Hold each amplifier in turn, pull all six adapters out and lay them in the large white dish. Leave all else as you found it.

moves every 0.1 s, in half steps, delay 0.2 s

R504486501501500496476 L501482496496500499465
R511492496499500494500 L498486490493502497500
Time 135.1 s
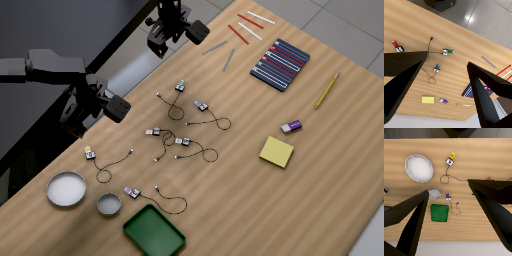C557 R458779426499600500551501586066 L506783496500600502552499586066

R524502486499502492500 L494490479491506493500
R547520467496504489500 L487492458484512489500
R572540447495508485500 L477494435475518484500
R589554430492512479500 L468498418468524479500
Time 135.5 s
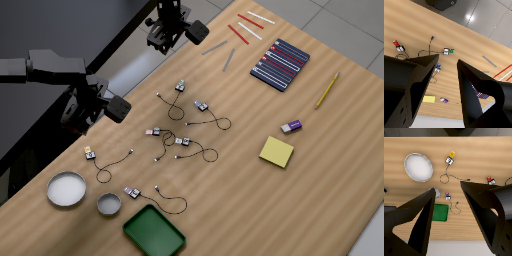C557 R460781425500600499551501586042 L505783494502600499553500585031

R598564420492516477500 L462502409464526478500
R598572420492516475500 L457506406463528476500
R598576422492514475500 L455512406463528476500
R591574429492512477500 L455514406463528474500
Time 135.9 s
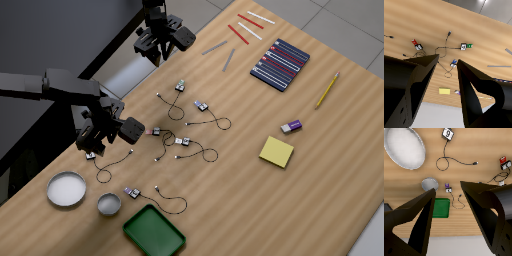C557 R472793414508599494557500582042 L500785482511598482564507577031

R579570440493510481500 L457512406463526474500
R560556457493508485500 L459510404461526474500
R538538473 L460508401461526474500
R524516488 L462506399459528475500
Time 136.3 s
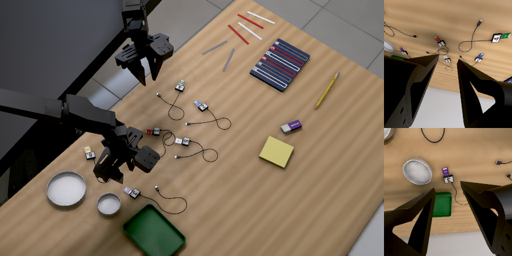C557 R484808403516598489563498578042 L492789465520589459577512563031

L463506395459528475500
R513492496 L461504391457528475500
L458508389457528475500
L458508400461526476500
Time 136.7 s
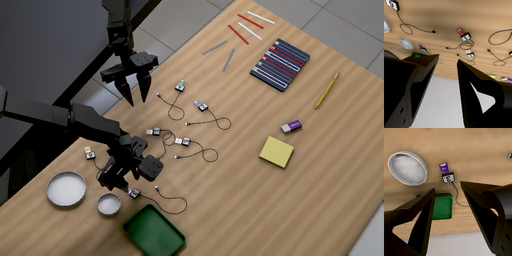C557 R485810402517598488563498578042 L487793452524578442585512551031

L461506413466524480500
L471496436473520484500
L480488457
hold
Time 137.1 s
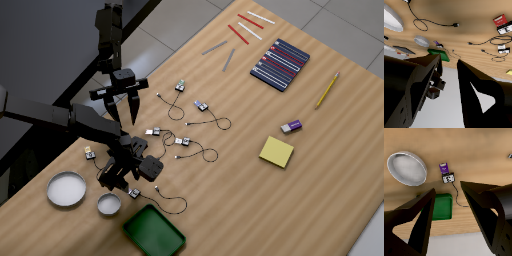C557 R485810402517598488563498578042 L481799439523563426592510537031

hold
hold
L496474489494502499500
hold
hold
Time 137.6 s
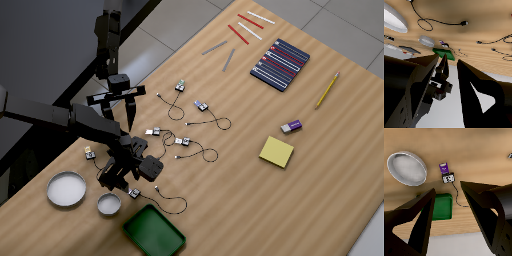C557 R485810402517598488563498578042 L480799437523562425593509536031

R515490495
R519498495501502494500
R525512494501506494500 L496476490
R529524491503508493500
R527532491
R523530492
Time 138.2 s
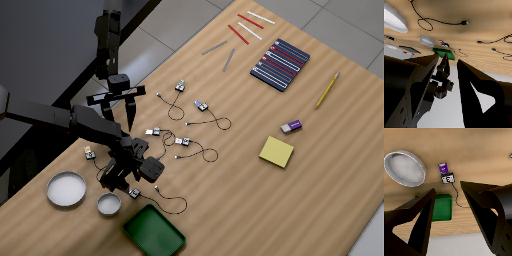C557 R486813402517598488564498577042 L480799437523562425593509535031

R517520493
R515510495
R513500496499502496500
hold
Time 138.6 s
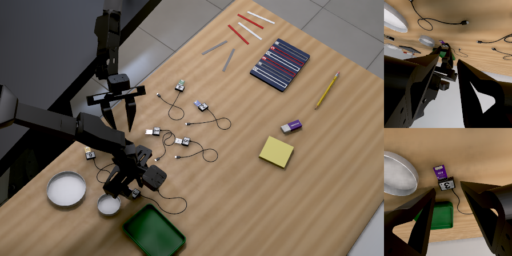C557 R488820401517598489565497576042 L480799437523562425593509535031

hold
hold
hold
R510488496499500496460
R510488496499500496460
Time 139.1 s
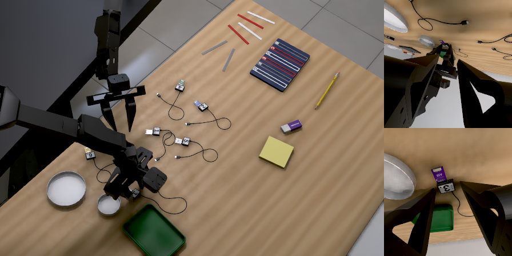C557 R488821401517598489566497575042 L480799437523562425593509535031

R512488500499500496472
hold
hold
hold
hold
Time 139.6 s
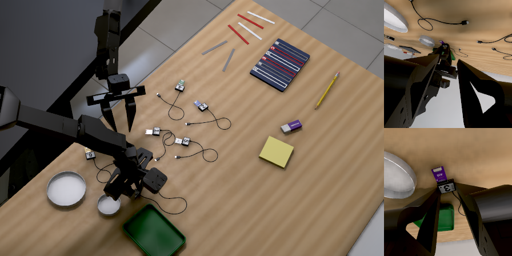C557 R488821401517598488566498575024 L480799437523562425593509535031

hold
R514466502501500492500 L507482481492500501500
R518444501500500490500 L515488469489498506500
R519432505503504491500 L524496453487498508500
R520424511505510495500 L533498446486496511500
R516436520508520501500 L530498452489496508500
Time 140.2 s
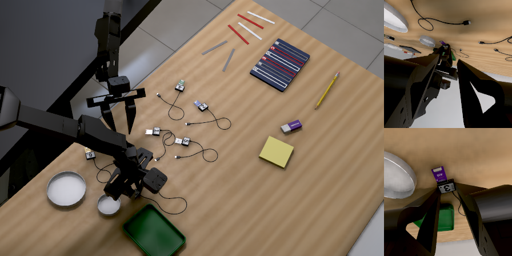C557 R488820401516598488566498575024 L481801435522561423593512535031

R509458527512528510500 L520492464
R506470535515534516500 L508484476
R503482538516536520500
R503482538516538520500
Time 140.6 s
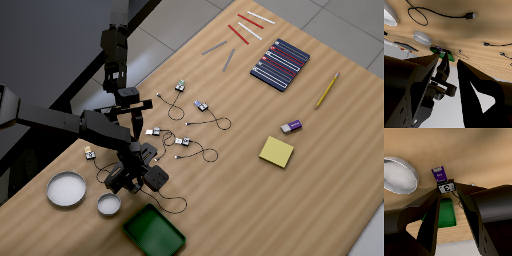C557 R488815404509599492576498565024 L485804429521559422592516537031

R507476537516538520500
R506474535516540520500
R506474533516540520500
R505474532515538518500
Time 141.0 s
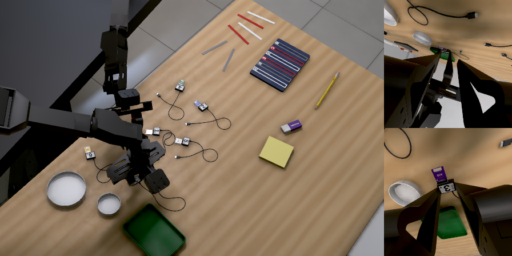C557 R488814409495600500589505546024 L485804429521559422592516537031

R507476529515536518500
R506478523512530512500
R507480515510522508500
R507480507
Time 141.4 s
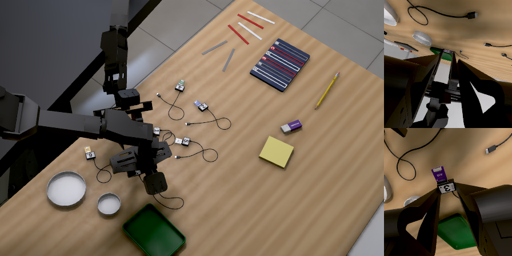C557 R487813414484598510595513527024 L485804429521559422592516537031

hold
hold
hold
hold
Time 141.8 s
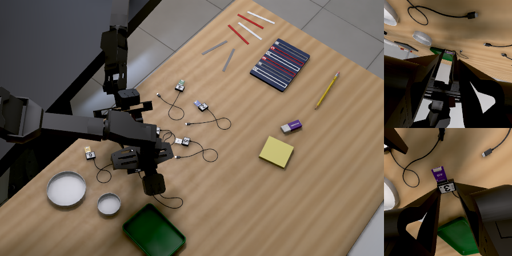C557 R487812415482598513596515523024 L485804429521559422592516537031

L504478487494500499500
L505482481491500497500
L509490472489500494500
L512496465487500494500
L514496463
L514494465491502495500
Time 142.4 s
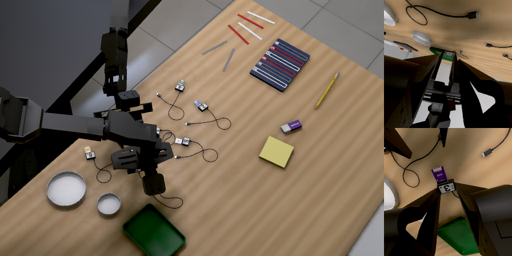C557 R487812415482598513596515523024 L486806427522557421592515537031

L515488469
L512484476
L509480482
hold
